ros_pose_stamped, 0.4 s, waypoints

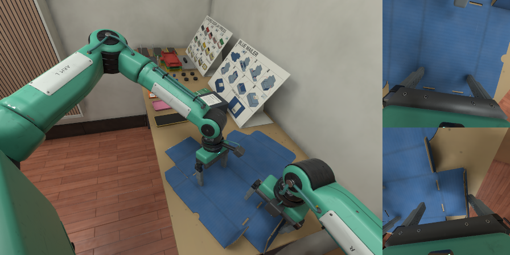R 554 -149 49, 1 9 -100, -1 -100 -9, 110. L 556 50 16, -1 -22 -98, -100 3 0, 109. Base. Camera 211 -136 573, 54 49 -68, 73 -68 8
right_pose: {position: {x: 0.5539, y: -0.1490, z: 0.0490}, orientation: {x: -0.999, y: 0.006, z: -0.005, w: 0.045}}
right_gripper: {position: 0.1100}
left_pose: {position: {x: 0.5561, y: 0.0499, z: 0.0164}, orientation: {x: 0.694, y: -0.712, z: 0.077, w: 0.079}}
left_gripper: {position: 0.1095}
base: {forward: 0.0000, left: 0.0000, turn_left: 0.000}

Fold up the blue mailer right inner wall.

right_pose: {position: {x: 0.5555, y: -0.1647, z: 0.0201}, orientation: {x: -1.000, y: 0.006, z: -0.003, w: 0.028}}
left_pose: {position: {x: 0.5550, y: 0.0492, z: -0.0012}, orientation: {x: 0.695, y: -0.711, z: 0.075, w: 0.083}}
left_gripper: {position: 0.1100}
base: {forward: -0.0001, left: 0.0000, turn_left: 0.000}
